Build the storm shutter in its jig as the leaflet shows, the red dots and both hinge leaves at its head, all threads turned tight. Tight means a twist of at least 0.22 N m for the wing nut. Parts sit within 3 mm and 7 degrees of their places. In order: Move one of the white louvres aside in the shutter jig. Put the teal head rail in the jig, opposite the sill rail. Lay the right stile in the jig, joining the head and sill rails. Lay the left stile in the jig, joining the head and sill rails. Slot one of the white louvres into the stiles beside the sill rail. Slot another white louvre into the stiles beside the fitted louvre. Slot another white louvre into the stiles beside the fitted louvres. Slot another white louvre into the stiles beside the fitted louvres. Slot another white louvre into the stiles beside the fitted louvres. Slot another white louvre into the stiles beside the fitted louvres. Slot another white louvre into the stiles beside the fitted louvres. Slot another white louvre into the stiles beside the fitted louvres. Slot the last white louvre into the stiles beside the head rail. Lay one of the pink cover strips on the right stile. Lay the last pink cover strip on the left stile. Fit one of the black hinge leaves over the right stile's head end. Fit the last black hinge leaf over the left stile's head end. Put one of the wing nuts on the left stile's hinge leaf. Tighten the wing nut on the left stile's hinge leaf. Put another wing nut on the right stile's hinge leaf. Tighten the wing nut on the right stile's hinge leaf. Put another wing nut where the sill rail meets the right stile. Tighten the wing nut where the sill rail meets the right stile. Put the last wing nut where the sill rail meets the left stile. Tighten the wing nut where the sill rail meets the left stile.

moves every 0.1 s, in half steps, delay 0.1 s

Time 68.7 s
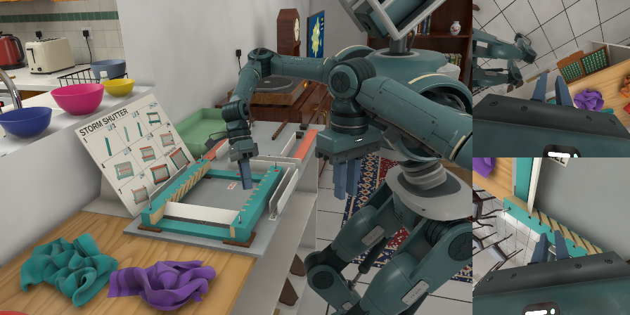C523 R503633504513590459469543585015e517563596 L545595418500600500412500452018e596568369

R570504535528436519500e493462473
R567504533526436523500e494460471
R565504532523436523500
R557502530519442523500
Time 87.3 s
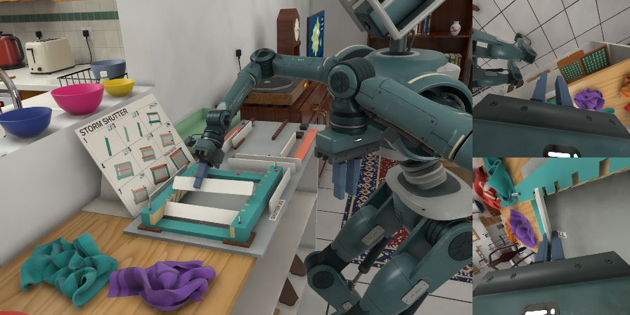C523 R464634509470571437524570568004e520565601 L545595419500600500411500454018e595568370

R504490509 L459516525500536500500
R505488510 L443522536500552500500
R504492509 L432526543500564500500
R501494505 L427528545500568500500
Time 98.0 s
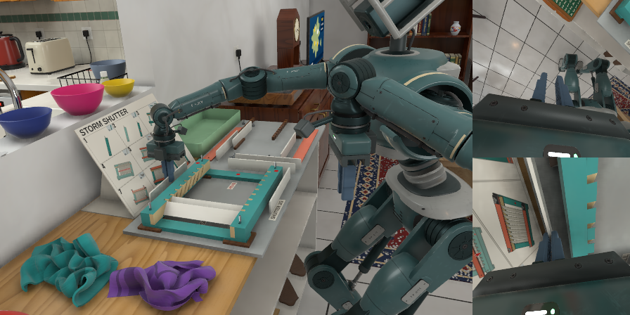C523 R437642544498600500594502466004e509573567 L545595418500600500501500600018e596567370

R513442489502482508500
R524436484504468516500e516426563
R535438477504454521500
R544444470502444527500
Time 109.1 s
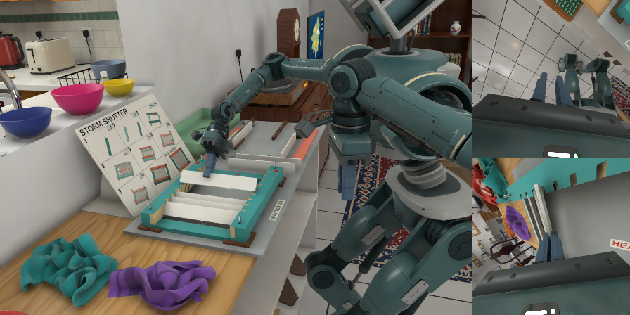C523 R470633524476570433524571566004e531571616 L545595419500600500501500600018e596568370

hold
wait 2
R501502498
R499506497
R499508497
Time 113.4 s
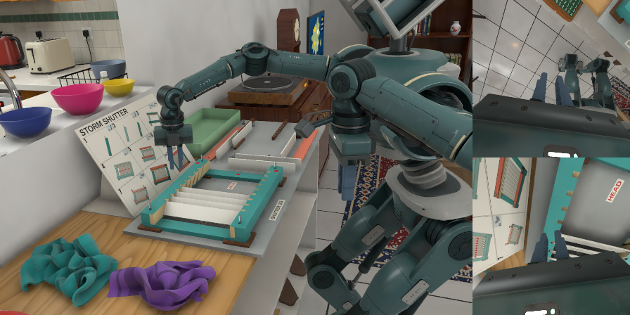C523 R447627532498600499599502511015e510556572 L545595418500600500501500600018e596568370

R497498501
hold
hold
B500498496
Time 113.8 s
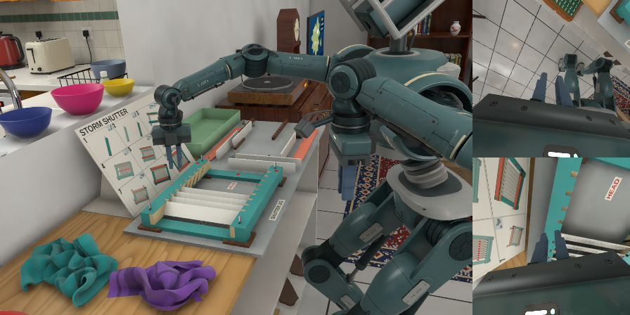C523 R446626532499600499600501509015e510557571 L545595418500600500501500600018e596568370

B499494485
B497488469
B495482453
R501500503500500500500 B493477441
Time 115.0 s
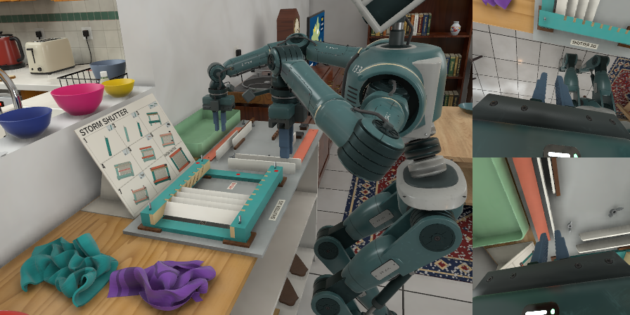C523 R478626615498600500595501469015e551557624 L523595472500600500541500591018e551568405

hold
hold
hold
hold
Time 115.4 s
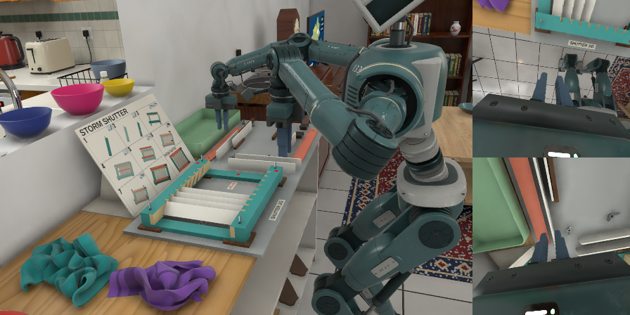C523 R479626617499600500595501468015e553557626 L523595473500600500542500591018e549568407

R500510500
R498522499
R500536500
R499540502
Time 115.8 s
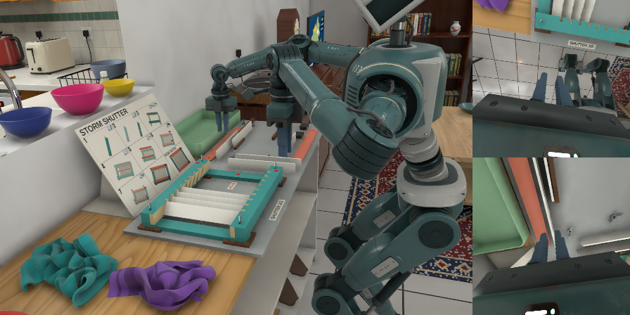C523 R479629617499600500595501468015e553558625 L523595473500600500542500591018e549568407

R499534502
R500524500
hold
hold
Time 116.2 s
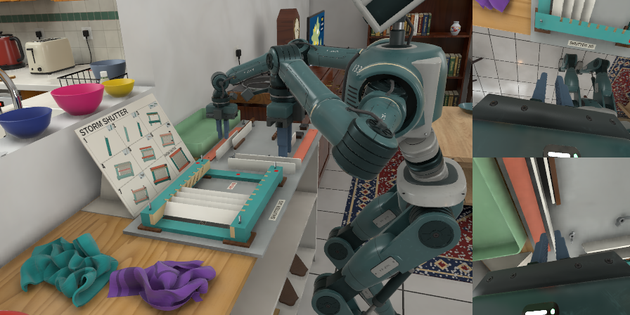C523 R479636617499600500595501468015e552562625 L523595473500600500542500591018e549568407

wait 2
R499506502
R499512502
R501522503
R500530504
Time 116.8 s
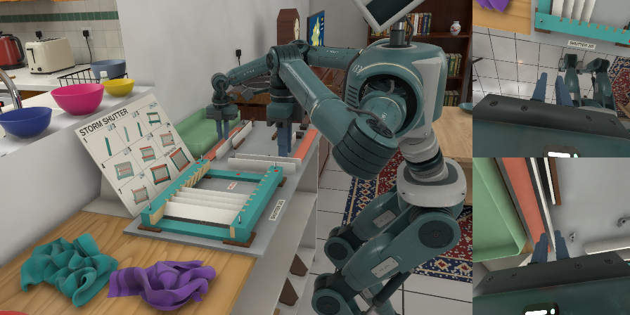C523 R479637617499600500595501468015e552563625 L523595473500600500542500591018e549568407

R500534504
R500532500
R500524500
R500514500
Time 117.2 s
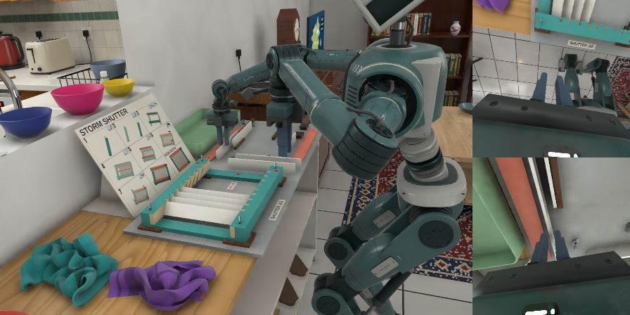C523 R479643618499600500595501468015e552567624 L523595473500600500542500591018e549568407

R500506500
hold
R500500500500500500485
hold
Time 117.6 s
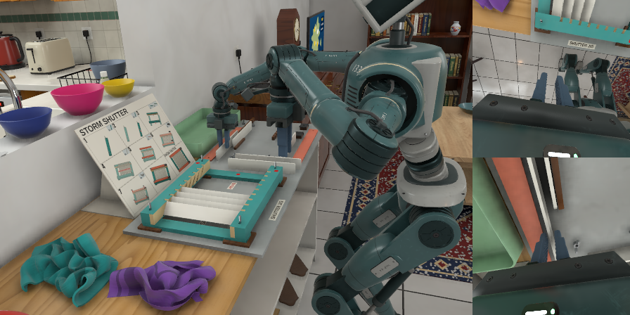C523 R479645618499600500595501468015e551568624 L523595473500600500542500591018e549568407

hold
hold
hold
hold
R499492497
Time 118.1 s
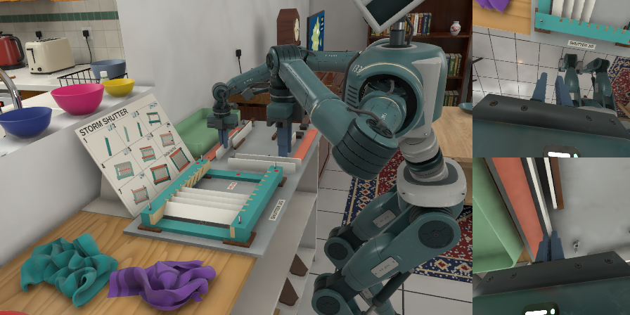C523 R479645618499600500595501468004e551568624 L523595473500600500542500591018e549568407

R500482493499496502500
R503466476501488505500
R504454458503478511500
R506444436504468516500
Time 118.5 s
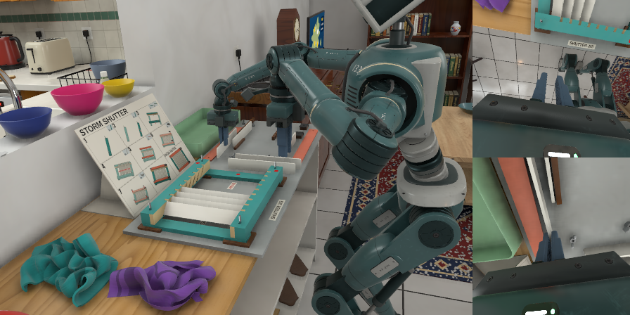C523 R479641614496600500596504473004e552565625 L523595473500600500542500591018e549568407

R506440420502460520500
R508440409501454522500e517440506
R507446406500452523500
R509460400496450526500
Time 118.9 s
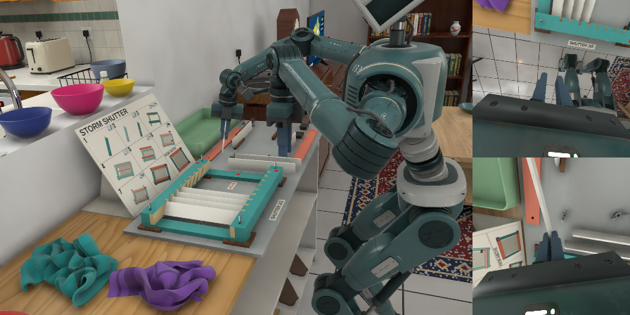C523 R481628597481598499598519503004e556553628 L523595473500600500542500591018e549568407

R510474394493448526500
R512486391492448525500
R511494385488446523500
R512498383486444524500e491516495
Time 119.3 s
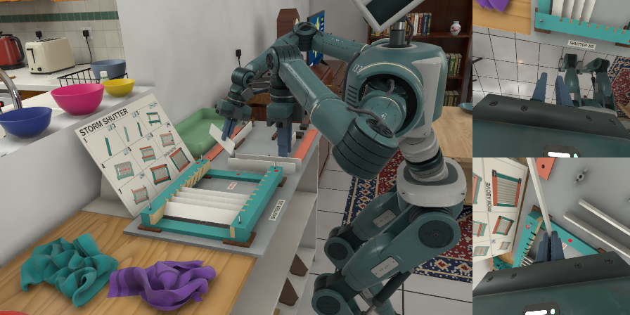C523 R483624575466593485585537538004e558548628 L523595473500600500542500591018e549568407

R514502384484446523500e488524493
R515506385482446522500e485536491
R517514386480446518500
R518520389478448517500
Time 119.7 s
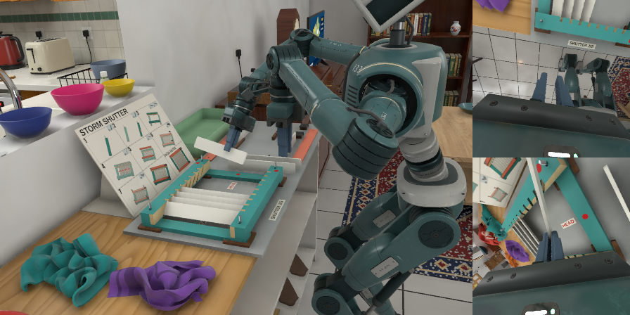C523 R486625550463584460557555561004e555553626 L523595473500600500542500591018e549568407

R520524393477450514500
R516528412481458512500
R511528434486470508500
R508524460491482504500
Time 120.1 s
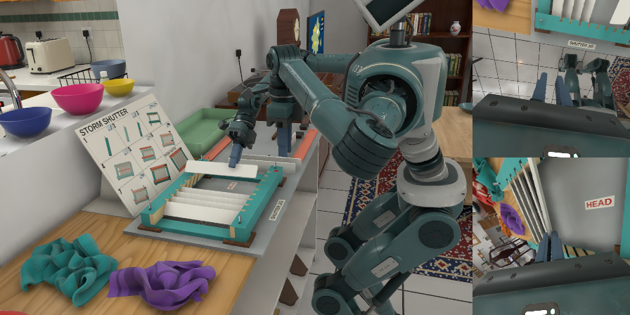C523 R490630529473573437529568567004e550570622 L523595473500600500542500591018e549568407

R504518481495490501500
R502510497
hold
hold
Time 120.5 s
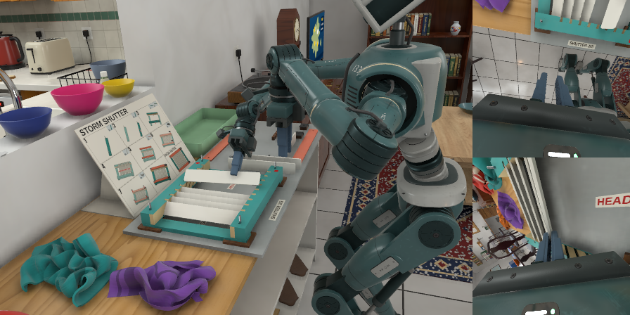C523 R491633526476570433524571566004e550578620 L523595473500600500542500591018e549568407

hold
R498502499
R499506497
R500508496
R500508496
R500510496
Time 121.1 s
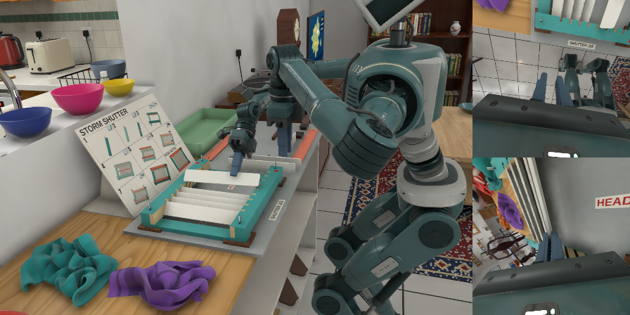C523 R490634525475570433524571566004e549577620 L523595473500600500542500591018e549568407

R500510496
R500510496
R500512493
R498516487
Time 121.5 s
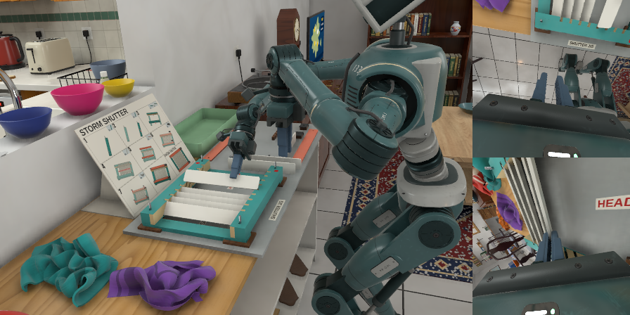C523 R490635525475570433523571566004e549578619 L523595473500600500542500591018e549568407

R496518484
R492520481
R491522480
R491522480
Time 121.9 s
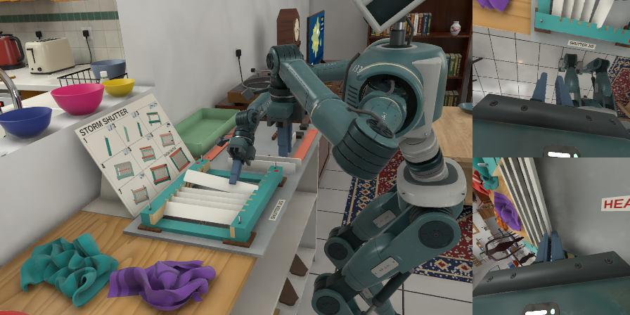C523 R489639521476570433523571566004e548581616 L523595473500600500542500591018e549568407

R492518481
R495518485
R493520484
R493522484
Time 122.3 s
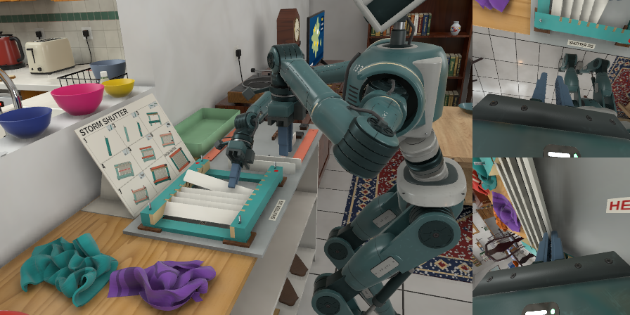C523 R489640520476570433524571566004e547583613 L523595473499600500542500591018e549568407

hold
hold
R496516488
R497510493
R501500503
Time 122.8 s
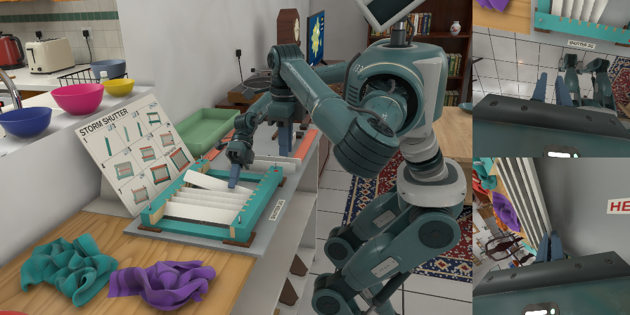C523 R488641519476570433523571566004e547583613 L523595473499600500542500591018e549568407

R504490512
R506480520
R507472523
R509472524
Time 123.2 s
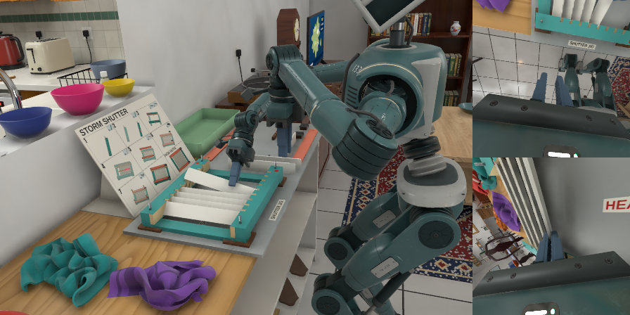C523 R489639521476570433524571566004e548582616 L523595473500600500542500591018e549568407

R507474523
R508476521500498500500
R507480516499496497500
R501490505497490489500
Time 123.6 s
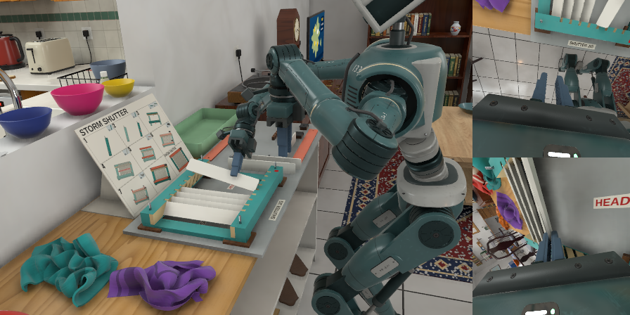C523 R491633526477570433524571566004e550578621 L523595473500600500542500591018e549568407

R499502495494482483500
R497506489492480481500
R499506490495484485500
R500502493497492493500
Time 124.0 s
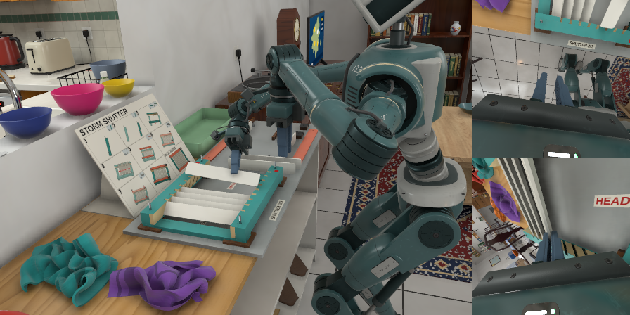C523 R491632526491570429524571566004e549584618 L523595473500600500542500591018e549568407

hold
hold
hold
R500502500
R501504498
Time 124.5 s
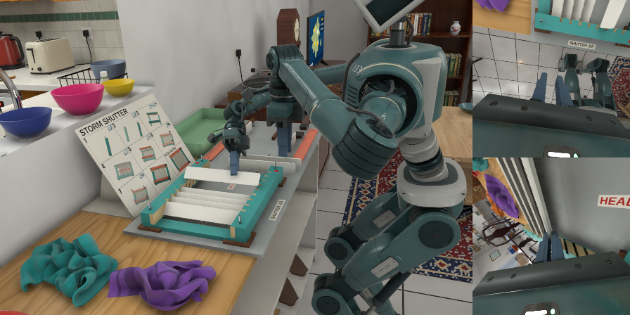C523 R491633525496569428524571566004e549585616 L523595473500600500542500591018e549568407

R501506498
R501508498
R499508497
R499508497
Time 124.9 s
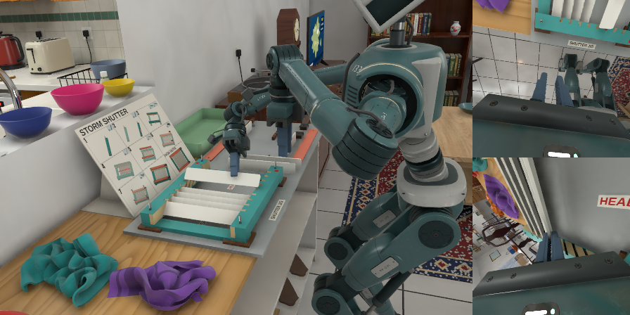C523 R491634525496569428524571566004e549586615 L523595473500600500542500591018e549568407

R498508496
R497508493
R497512489
R496516484
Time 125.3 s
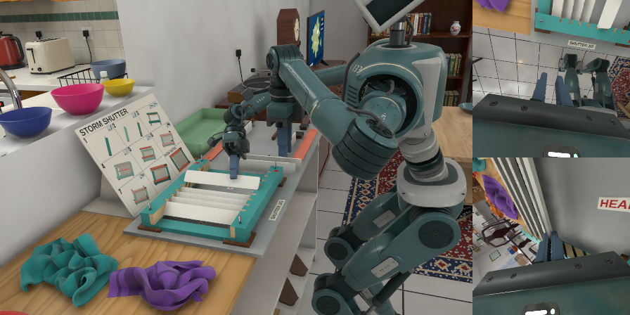C523 R491635524496569428524571566004e549587614 L523595473500600500542500591018e549568407

R494520483
R492520481
R492520481
R494518483
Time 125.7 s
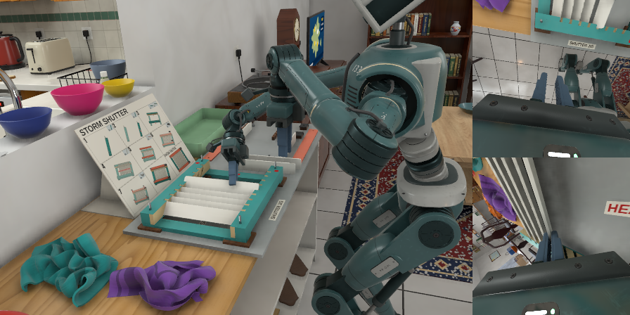C523 R489639520496569427524571566004e548589610 L523595473500600500542500591018e549568407

R495514485
R496510491
hold
hold
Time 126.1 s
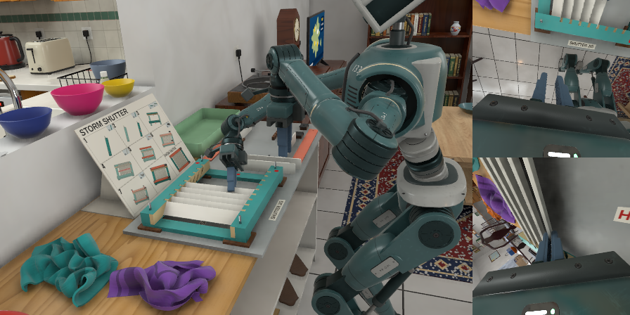C523 R488642517496569428524571566004e547591606 L523595473500600500542500591018e549568407

hold
R500500500500500500514
hold
hold
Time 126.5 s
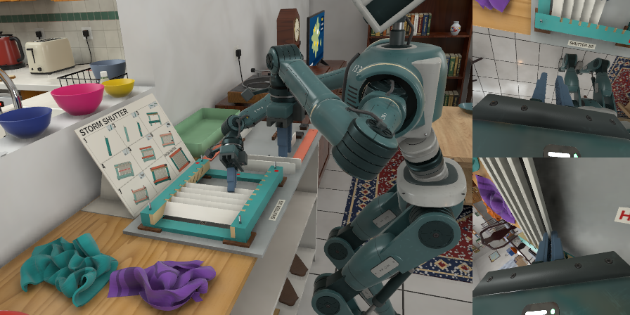C523 R488642517495569428523571566007e547591606 L523595473500600500542500591018e549568407

hold
R499498502
R499492509
R502482520501502498500
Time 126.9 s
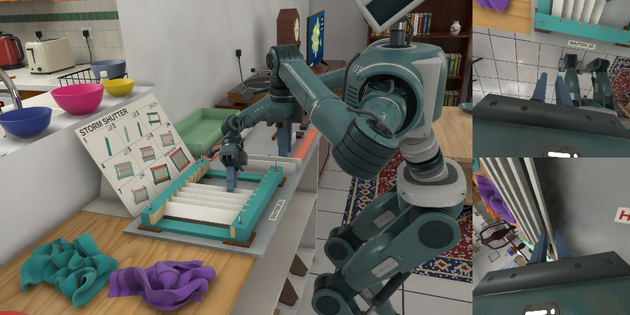C523 R488642517495569428523571566018e547591606 L523595473500600500542500591018e549568407

R507470535503506499500e502468539
R514464550507514500500
R525462567513526498500
R536468580519538495500
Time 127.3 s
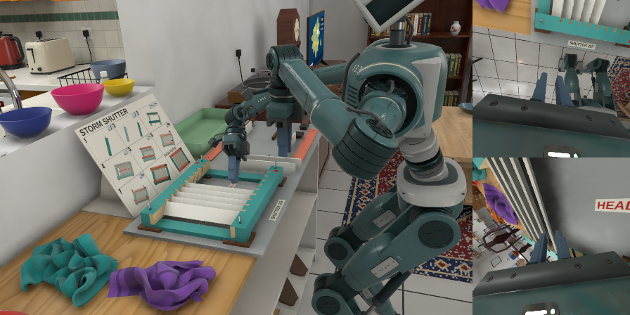C523 R490636526490572431529568567018e548585614 L523595473500600500542500591018e549568407

R546478591523550493500
R553490597525556489497e536370552
R558498598524558487500e536374529
R559504601525558482500e537398520
